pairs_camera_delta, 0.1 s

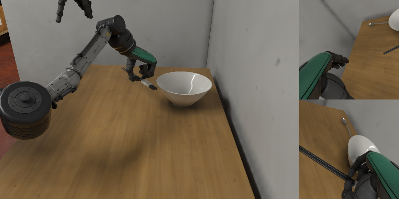R -27 -60 881, -1 88 47, 85 -25 47, 2, tips 18 34 107, 19 57 108, 7 44 65, -10 42 58, -22 41 52. L -257 -284 911, -1 88 47, -75 30 -58, 96, tips 15 12 123, 21 -106 124, 4 -106 125, -13 -107 122, -28 -104 102. Camera 462, 1 -88 -47

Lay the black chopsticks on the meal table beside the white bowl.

R: position x=+31 y=+19 z=-48 rotation rx=-0.2 ry=-1.4 rz=-0.8 grip=-2 thumb thumb_x=+1 thumb_y=+3 thumb_z=-2 index index_x=+1 index_y=-4 index_z=-2 middle middle_x=+0 middle_y=+0 middle_z=+0 ring ring_x=+0 ring_y=+0 ring_z=+0 little little_x=+0 little_y=+0 little_z=+0 | L: position x=+0 y=+0 z=+0 rotation rx=+0.1 ry=+0.0 rz=+0.0
